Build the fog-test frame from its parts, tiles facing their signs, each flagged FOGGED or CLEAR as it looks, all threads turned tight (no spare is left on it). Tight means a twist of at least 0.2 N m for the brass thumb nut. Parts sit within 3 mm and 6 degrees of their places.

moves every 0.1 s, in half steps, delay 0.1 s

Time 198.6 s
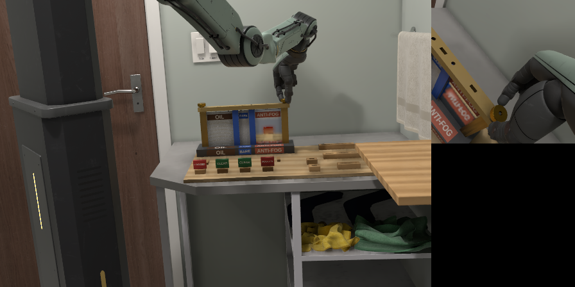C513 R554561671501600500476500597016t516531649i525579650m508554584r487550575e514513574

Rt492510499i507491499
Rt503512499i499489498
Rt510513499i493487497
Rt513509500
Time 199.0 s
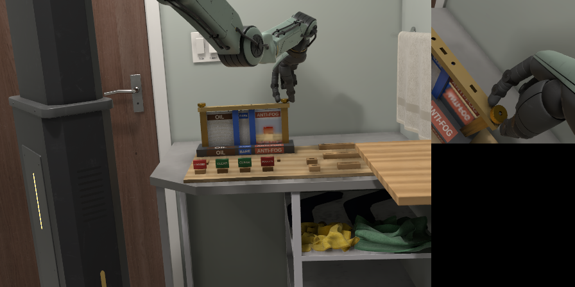C513 R554561671501600500476500597000t503542649i538569649m508554584r487550575e514513574

Ri494492497
Rt512508499i494492497
Rt512509498i493492496
Rt513509497i493491496
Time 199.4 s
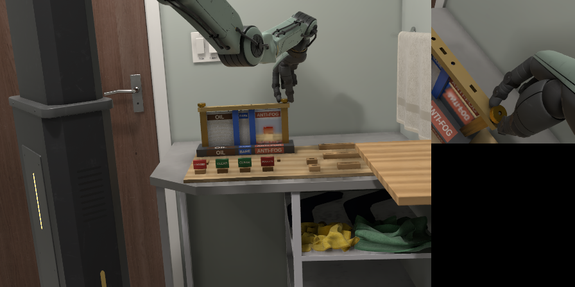C513 R554561671501600500476500597002t506541650i535569650m508554584r487550575e514513574

Rt514510496i493491495
Rt513512496i493490496
Rt513513496i494489496
hold
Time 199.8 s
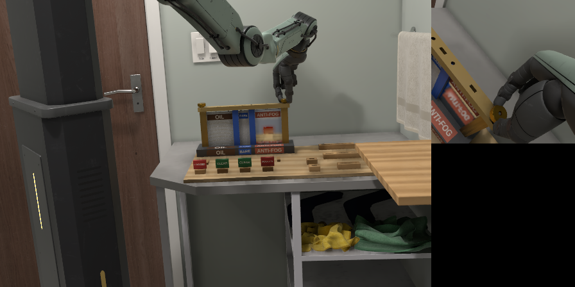C513 R554561671501600500476500597008t514537649i527573650m508554584r487550575e514513574

Rt505500499i497501500
Rt503497499i499503500
Rt502495500i499506500
Rt498496500i501504500
